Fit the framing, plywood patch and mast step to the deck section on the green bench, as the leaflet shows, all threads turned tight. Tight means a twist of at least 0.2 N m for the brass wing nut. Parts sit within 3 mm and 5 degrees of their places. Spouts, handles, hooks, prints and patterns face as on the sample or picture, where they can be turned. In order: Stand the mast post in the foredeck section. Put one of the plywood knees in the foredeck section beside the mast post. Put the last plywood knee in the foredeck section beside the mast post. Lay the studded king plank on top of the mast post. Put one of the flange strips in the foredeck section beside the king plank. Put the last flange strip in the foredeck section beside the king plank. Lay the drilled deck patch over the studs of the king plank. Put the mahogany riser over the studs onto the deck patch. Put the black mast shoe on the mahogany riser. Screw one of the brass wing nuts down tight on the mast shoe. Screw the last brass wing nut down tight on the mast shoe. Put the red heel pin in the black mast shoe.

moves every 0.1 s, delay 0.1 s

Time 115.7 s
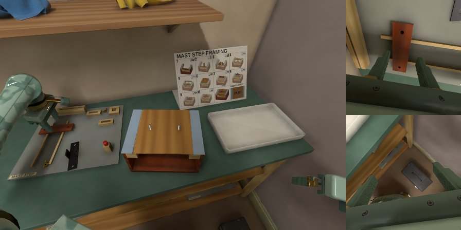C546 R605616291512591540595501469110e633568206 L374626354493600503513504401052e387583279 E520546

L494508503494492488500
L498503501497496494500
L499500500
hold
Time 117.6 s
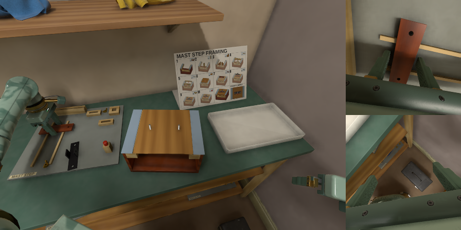C546 R605616291512591540595501469110e633568206 L373633355500600500517500402039e390583285 E520546

L500499499500500500490
L499499500500500500490
L500499500500500500490
hold
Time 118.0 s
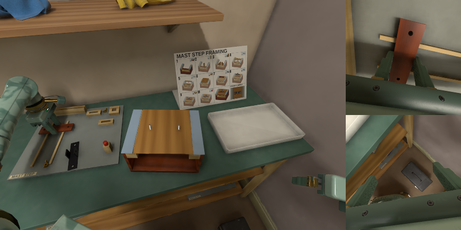C546 R605616291512591540595501469110e633568206 L373633355500600500517500402038e390582285 E520546

hold
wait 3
L500497499500501500500
L501494499500503500500
L506489497500508500500
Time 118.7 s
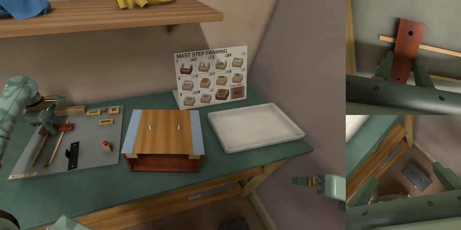C546 R605616291512591540595501469110e633568206 L374632355500600500514500401038e390582285 E520546

L513484495500515500500
L521479492500523500500
L529477489500530500500e493500488
L537477486500534500500e493500487
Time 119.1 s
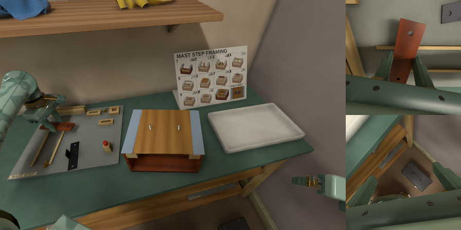C546 R605616291512591540595501469110e633568206 L382624352499600501483501401038e387582280 E520546

L543479484500535500500e492497489
L546480483500535500500e492494492
L548482483500534500500e494493496
L549483483499533500500e495491502
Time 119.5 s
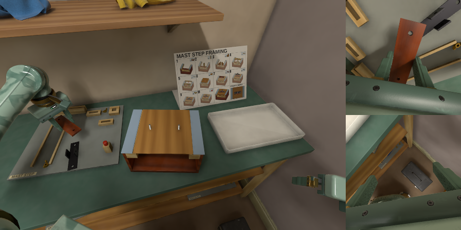C546 R605616291512591540595501469110e633568206 L401616345498600503437501423038e384580276 E520546

L549483484499532500500e497490507
L549483486499532500500e496484512
L549482486500532500500e497480516
L550482487500533499500e503484521
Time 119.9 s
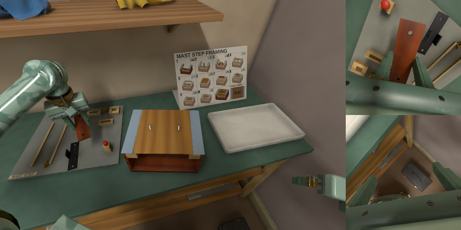C546 R605616291512591540595501469110e633568206 L422608339498600503408499461038e382574281 E520546

L551482489499533499500e510490526
L551482490499533499500e515491530
L551482491500533499500e518490532
L552482493500534499500e522489534
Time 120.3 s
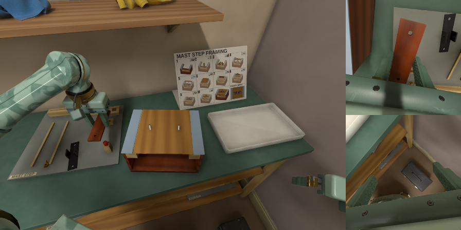C546 R605616291512591540595501469110e633568206 L444601335500600503400499509038e388569293 E520546

L552483494500535499500e527489535
L552484495500536499500e531489535
L553486496500536499500e535489534
L553487497500538499500e538487532
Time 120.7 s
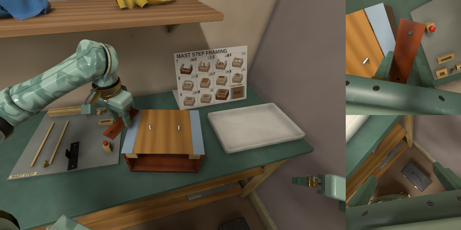C546 R605616291512591540595501469110e633568206 L466595333501600502419500558038e401564309 E520546

L552489498500539499500e540488528
L548494499500540500500e540493523
L544499499500540501500e540496519
L535503500500536501500e533500513
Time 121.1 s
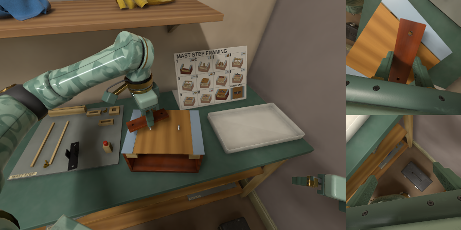C546 R605616291512591540595501469110e633568206 L488593333501600500471500596038e418561320 E520546

L526505500500530501500e525502508
L517505500500521501500
L509505500500514501500
L504503500500507500500
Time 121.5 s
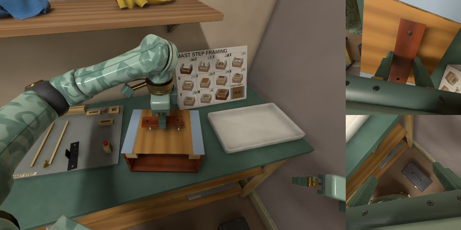C546 R605616291512591540595501469110e633568206 L494595333500600499499501600038e426562322 E520546

hold
hold
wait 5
L499500500
L499502500501501500500
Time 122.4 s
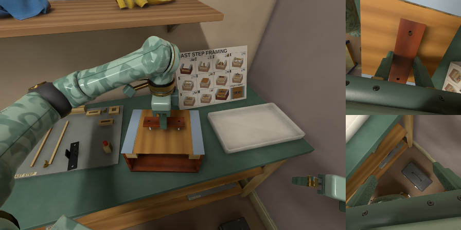C546 R605616291512591540595501469110e633568206 L494595333500600499500501600038e426562322 E520546

L499505499
L500505499
L500505500
L500505500
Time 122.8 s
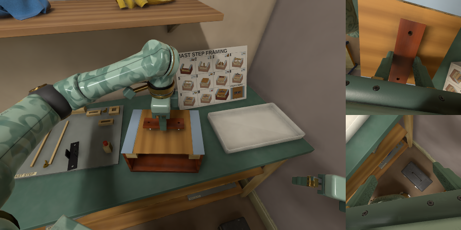C546 R605616291512591540595501469110e633568206 L494597333500600500501500600038e426564321 E520546

L500505499
L500504500
L500504500
L499505499
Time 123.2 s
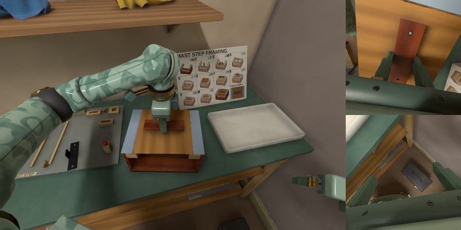C546 R605616291512591540595501469110e633568206 L494599333500600500501500600038e426566321 E520546

L499505499
L500505500
L500505500
L500505500
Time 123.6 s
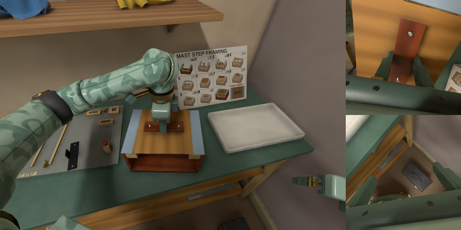C546 R605616291512591540595501469110e633568206 L494602333500600500501500600038e426568320 E520546

L500504499
L500504499
L500505499
L499507500
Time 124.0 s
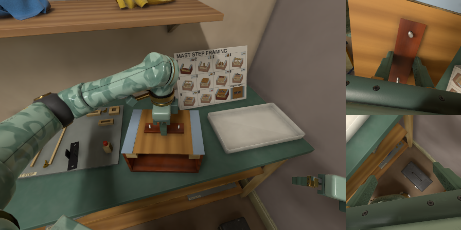C546 R605616291512591540595501469110e633568206 L494603333500600500501500600038e426569320 E520546

L500500500
hold
hold
hold
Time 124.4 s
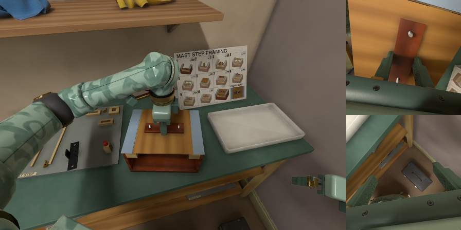C546 R605616291512591540595501469110e633568206 L494603333500600500501500600038e426569320 E520546

hold
hold
L499500499500500500514
hold
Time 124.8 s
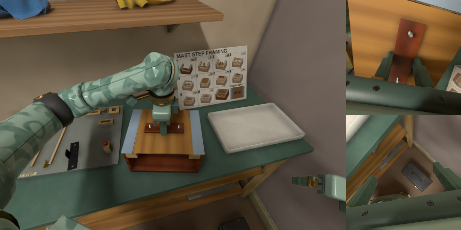C546 R605616291512591540595501469110e633568206 L494603333500600500501500600052e426569320 E520546

hold
L500499500
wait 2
L500498500
L500497500
L500495500
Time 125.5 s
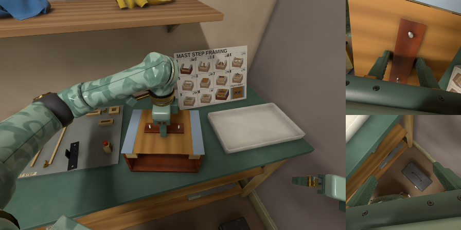C546 R605616291512591540595501469110e633568206 L494603333500600500501500600052e426568320 E520546

L499492500500501500500
L495488499500503500500
L490486499500506500492
L482485499500509500500
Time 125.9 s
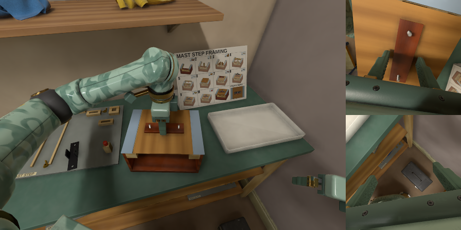C546 R605616291512591540595501469110e633568206 L493599333500600500504500600052e424564320 E520546

L473487497500513500500
L463490496501516500500e465490490
L456496494500517501500e459494484
L452502493500517501500
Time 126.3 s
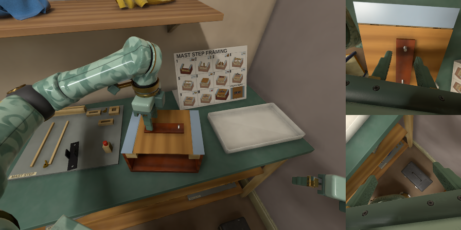C546 R605616291512591540595501469110e633568206 L480594332501600501525499597044e410561316 E520546

L450507492500518501500
L448511492500518501500
L448514492500517501500e458503461
L449516492500517501500e460499458
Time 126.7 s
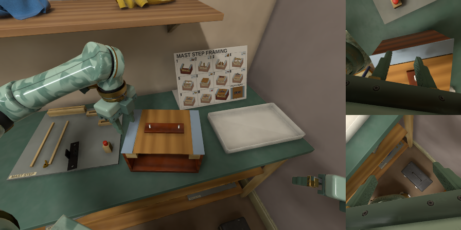C546 R605616291512591540595501469110e633568206 L456598328500600501552499586044e391563301 E520546

L449517493499517501500
L450518495499516501500
L452518496500516501500e468441465
L453518498500518501500e479415475
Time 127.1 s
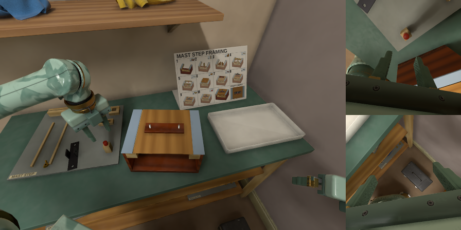C546 R605616291512591540595501469110e633568206 L437605325500600499568500573044e376549283 E520546

L452518500500519500500e494417483
L453520501501518500500
L455521501501517500500
L463521500500516500500
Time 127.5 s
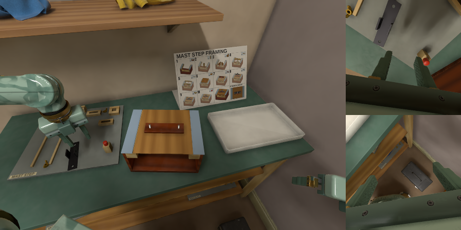C546 R605616291512591540595501469110e633568206 L417614325500600500585500553044e374524277 E520546

L472519500500514500500
L481515500500510500500
L489510500500506500500
L496506499500503500500
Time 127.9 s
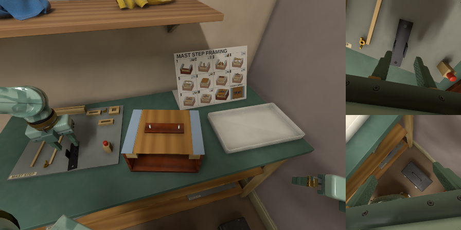C546 R605616291512591540595501469110e633568206 L406622324501600499593500537044e374524276 E520546

L499502499
hold
hold
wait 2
L501500500
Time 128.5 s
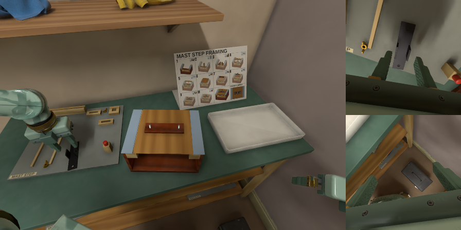C546 R605616291512591540595501469110e633568206 L405623324500600499593500536044e374524276 E520546

hold
hold
hold
L500502499
L499506498
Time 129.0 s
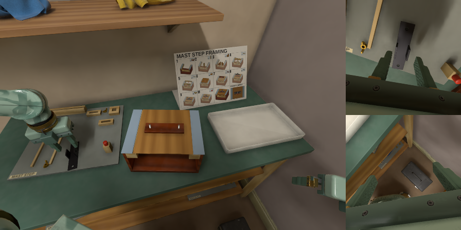C546 R605616291512591540595501469110e633568206 L405623324500600499593500536044e374525276 E520546

L498512498
L499516499
L499517499499499501500
L499516499
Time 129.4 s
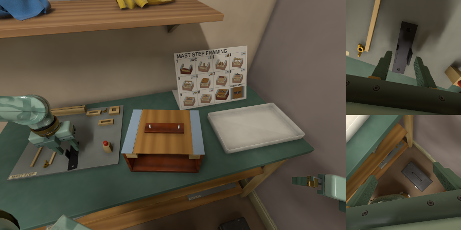C546 R605616291512591540595501469110e633568206 L405630324500600498593501536044e373530277 E520546

L500512500500500500500
L500508500
hold
L500501499
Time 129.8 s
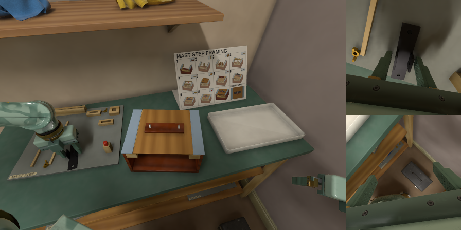C546 R605616291512591540595501469110e633568206 L405634324500600498593501536044e373533278 E520546

hold
L500499499500500500460
L500499500500500500460
L500500500500500500469
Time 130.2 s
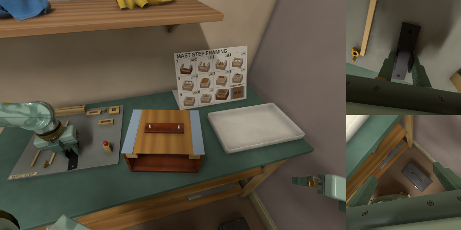C546 R605616291512591540595501469110e633568206 L405634324500600498593501536031e373533278 E520546

hold
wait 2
L500497500
L500494500
L502489499500499500500
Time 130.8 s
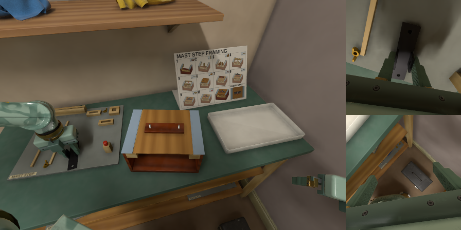C546 R605616291512591540595501469110e633568206 L405632324500600498593501536031e373532278 E520546

L505483499500497500500
L511476498500494500500
L519470497500491500500
L527466496500489500500
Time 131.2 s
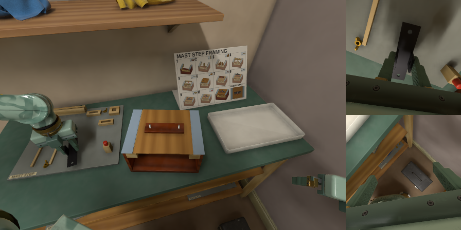C546 R605616291512591540595501469110e633568206 L411621323500600499589501546031e374526277 E520546

L533465496500487500500
L537467495499486500500
L541469495499486499500
L539473497499487499500e499536511
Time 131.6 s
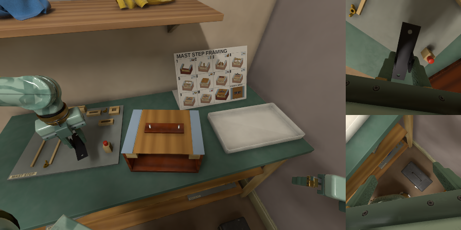C546 R605616291512591540595501469110e633568206 L425608322499600498579502561031e374527279 E520546

L535478497499488500500e500565511
L533481497499487500500e510582517
L537481500500487500500
L541480502500487500500
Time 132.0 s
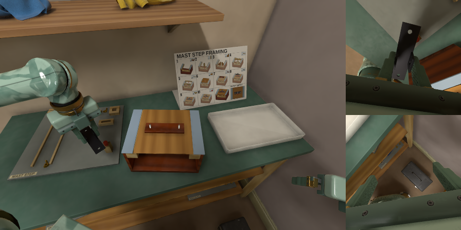C546 R605616291512591540595501469110e633568206 L440599321500600498567502575031e379555286 E520546

L546480502500485500500
L549481503500483500500
L550482505501483499500e540494543
L551484506501482499500e541488539
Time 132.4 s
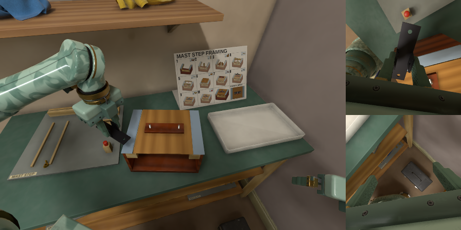C546 R605616291512591540595501469110e633568206 L460591323499600499548502588031e394558306 E520546

L550489508500482499500e542485534
L550493511500482499500
L547499513501481499500
L543503514501482499500
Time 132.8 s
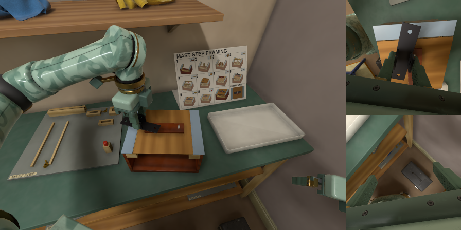C546 R605616291512591540595501469110e633568206 L481589328498600499523501597031e413553319 E520546

L536507512501484499500
L527509510501486499500
L517509507500490498500
L509507504500494498500
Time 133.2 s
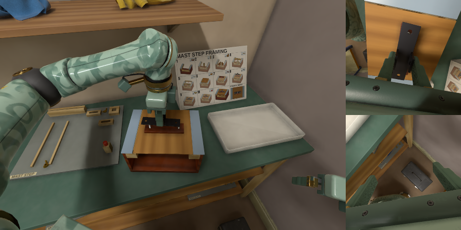C546 R605616291512591540595501469110e633568206 L493592333499600499504501600031e424554323 E520546

L504504501500497499500
hold
hold
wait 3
L499499500
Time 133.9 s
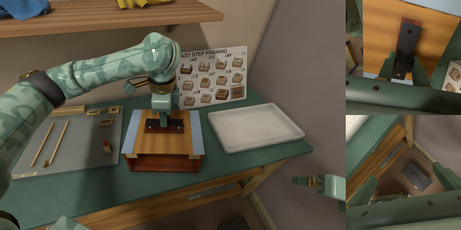C546 R605616291512591540595501469110e633568206 L494593333500600499501501600031e425555323 E520546

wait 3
L500501499
L499503499
L499504500500500501500
L499505500
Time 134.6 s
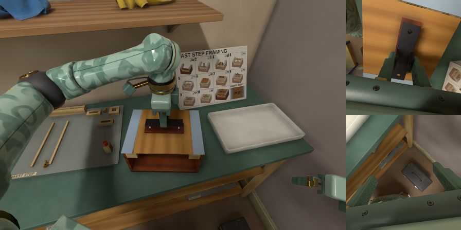C546 R605616291512591540595501469110e633568206 L494594333499600499501501600031e425556323 E520546

L500505499
L500504499
L500504500
L500504500
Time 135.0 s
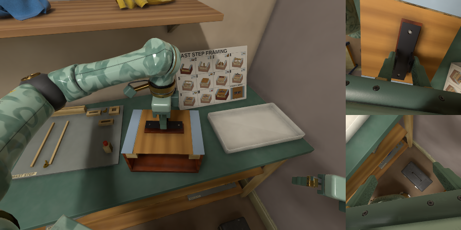C546 R605616291512591540595501469110e633568206 L494596333499600499501501600031e425558323 E520546

L500504499
L500504499
L500504499
L499504500
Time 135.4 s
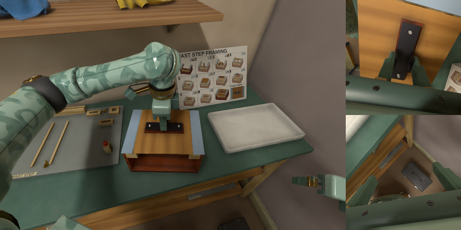C546 R605616291512591540595501469110e633568206 L494599333499600499501501600031e425559322 E520546

L499504500
L500504500
L500505499e501508498
L500499500500500500500e500500500
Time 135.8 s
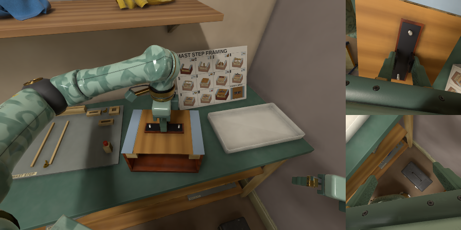C546 R605616291512591540595501469110e633568206 L494600333499600499501501600031e425561322 E520546

hold
hold
hold
hold
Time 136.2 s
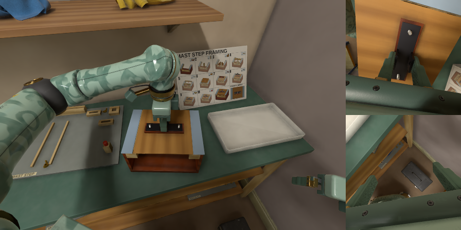C546 R605616291512591540595501469110e633568206 L494599333499600499501501600031e425560322 E520546

hold
L499500499501500500513
hold
hold
hold
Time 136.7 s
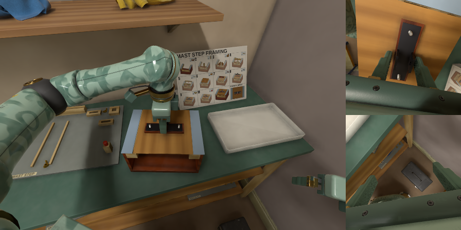C546 R605616291512591540595501469110e633568206 L494599333499600500501500600044e424560322 E520546

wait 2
L500497500
L500494500
L500489500
L498485500500499501500
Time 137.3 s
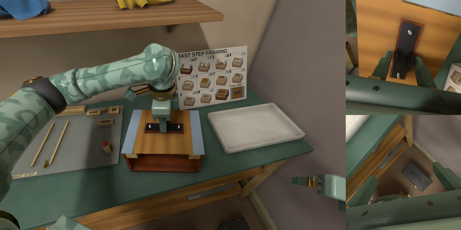C546 R605616291512591540595501469110e633568206 L494597333499600500501500600044e424558323 E520546

L491483500500497501500
L483484500500494500475
L472490501500490499500
L462498501501488500500
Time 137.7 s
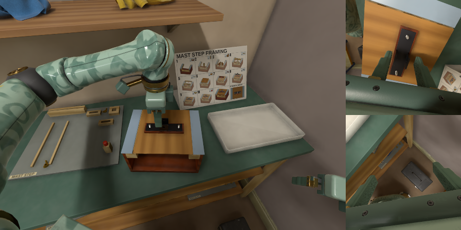C546 R605616291512591540595501469110e633568206 L487591333499600500492500600019e418552321 E520546

L453506503501488501500
L449512505501488500500
L448516508501487500500e458508472
L449519512501488501500
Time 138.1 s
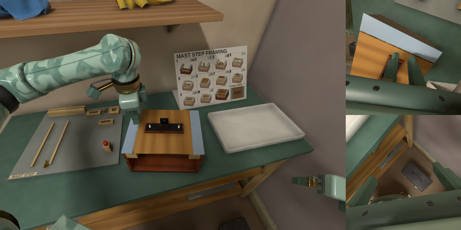C546 R605616291512591540595501469110e633568206 L466596335499600502473498596019e399553311 E520546

L453520519501488501500
L456520525501488500500
L460520530500489500500
L462520534500489500500
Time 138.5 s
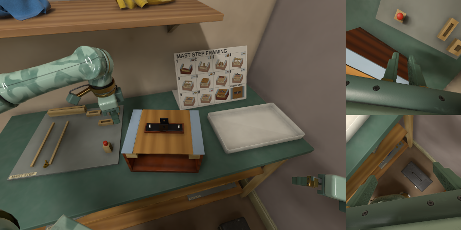C546 R605616291512591540595501469110e633568206 L447605345498600501457498590019e389554302 E520546

L466519538500489499500
L468518541500489499500
L470518543500489500500
L472518543500488500500
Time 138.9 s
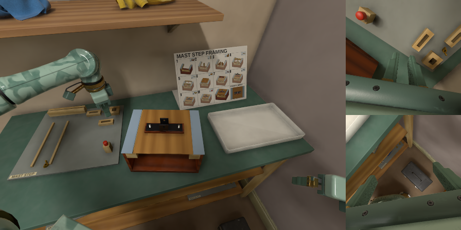C546 R605616291512591540595501469110e633568206 L432613362499600500442500581019e391558303 E520546

L473519543500488500500
L475520542500489500500
L479521537501490500500
L483520529501490500500
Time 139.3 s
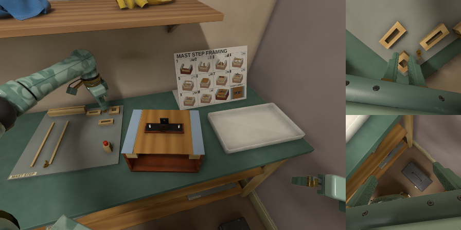C546 R605616291512591540595501469110e633568206 L420622380500600499429501571019e402562310 E520546

L488515520501492500500
L494511512501495501500
L499506506
hold
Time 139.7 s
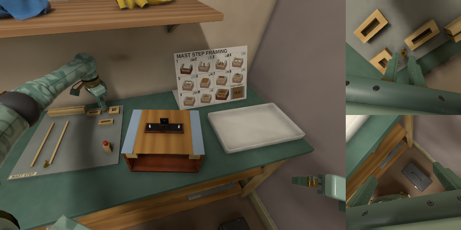C546 R605616291512591540595501469110e633568206 L417627386500600499423501564019e409564314 E520546

L501499500500500500500
hold
hold
hold
L500499500
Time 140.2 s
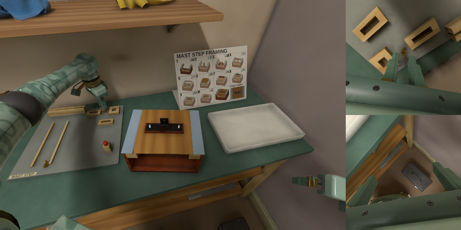C546 R605616291512591540595501469110e633568206 L417627386500600499423501564019e409564315 E520546

L500501500
L500505500
L500510500501500500500
L500514500
L500515499
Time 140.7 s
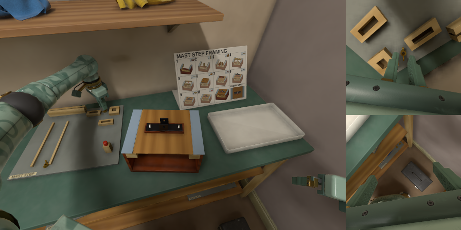C546 R605616291512591540595501469110e633568206 L417630386500600500423500564019e410565315 E520546

L500512499
L499507500
hold
hold
